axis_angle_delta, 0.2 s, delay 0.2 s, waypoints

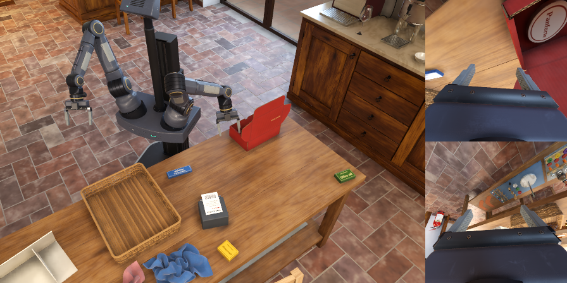R 385 -250 914, 49 21 -85, -40 92 0, 110. L 98 504 863, 32 30 -90, -46 88 13, 93. Base. Camera 1355 920 2112, -65 -27 -71, -38 93 0

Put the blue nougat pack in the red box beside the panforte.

right position: 0.0 0.0 0.0; rotation: 0.69 -0.64 0.34 0.8
left position: 9.6 -6.0 -0.5; rotation: -0.05 0.36 -0.93 26.2; gripper: 8.7
base: 0.0 0.0 0.0
